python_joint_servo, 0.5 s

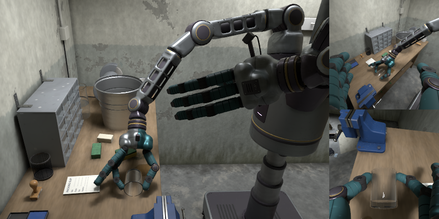R joints -10 96 -2 50 52 38 -37, 797 325 46, 5 74 -67, 99 3 10, 73, tips 0 -52 232, 37 145 222, 0 49 234, -37 148 220. L joints 47 14 -7 118 63 64 -55, 575 444 528, 67 -61 -43, -68 -73 -2, 202, tips 0 120 232, 37 -117 234, 0 -117 234, -37 -117 234. Torso joints 384. Camera 747 1155 841, -7 -88 -47, -100 6 4
right.servo_j([-0.177, 1.670, -0.035, 0.873, 0.906, 0.660, -0.652])
right.gripper.move(0.073)
right.move_thumb(0.000, -0.052, 0.232)
right.move_index(0.037, 0.145, 0.222)
right.move_middle(0.000, 0.049, 0.234)
right.move_ring(-0.037, 0.148, 0.220)
left.servo_j([0.817, 0.248, -0.128, 2.056, 1.106, 1.123, -0.958])
left.gripper.move(0.202)
left.move_thumb(0.000, 0.120, 0.232)
left.move_index(0.037, -0.117, 0.234)
left.move_middle(0.000, -0.117, 0.234)
left.move_ring(-0.037, -0.117, 0.234)
torso.move(0.384)

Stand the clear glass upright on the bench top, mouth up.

right.servo_j([-0.178, 1.651, -0.031, 0.897, 0.907, 0.654, -0.655])
right.gripper.move(0.058)
right.move_thumb(0.000, -0.042, 0.230)
right.move_index(0.037, 0.130, 0.230)
right.move_middle(0.000, 0.033, 0.231)
right.move_ring(-0.037, 0.139, 0.226)
